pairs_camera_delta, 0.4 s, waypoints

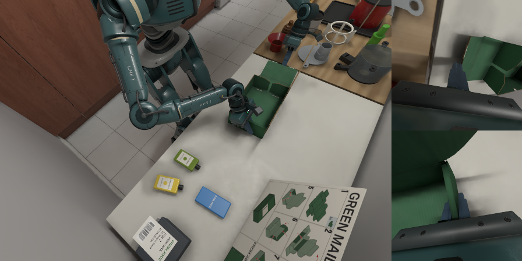R 222 -5 768, 47 65 60, -55 75 -37, 9. L 419 -318 897, -13 73 67, -53 52 -67, 0. Base. Camera 710, -8 -49 -87

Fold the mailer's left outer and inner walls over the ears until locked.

R: position x=+3 y=-1 z=+6 rotation rx=-0.3 ry=+1.1 rz=-0.8 grip=-9 | L: position x=-25 y=+19 z=-35 rotation rx=-2.1 ry=-1.2 rz=+1.4 grip=+1 | base forward=+0 left=+0 turn_left=+0.0
